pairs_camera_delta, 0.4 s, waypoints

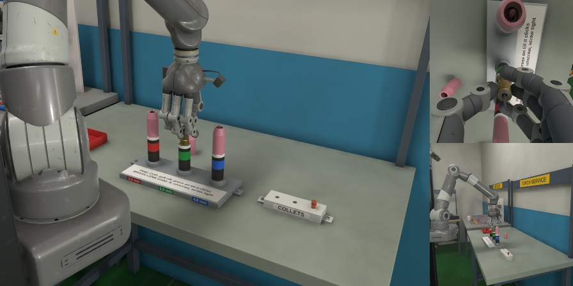R -75 -40 1106, -3 91 41, -47 35 -81, 16, tips 0 -16 176, 30 6 174, 0 23 180, -30 7 175. Camera 570, 3 -91 -41

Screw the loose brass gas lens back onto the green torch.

position x=-2 y=+3 z=-3 rotation rx=+0.1 ry=-2.1 rz=-1.0 grip=+8 thumb thumb_x=+0 thumb_y=-5 thumb_z=+0 index index_x=+0 index_y=+4 index_z=+0 middle middle_x=+0 middle_y=+5 middle_z=-1 ring ring_x=+0 ring_y=+4 ring_z=-1
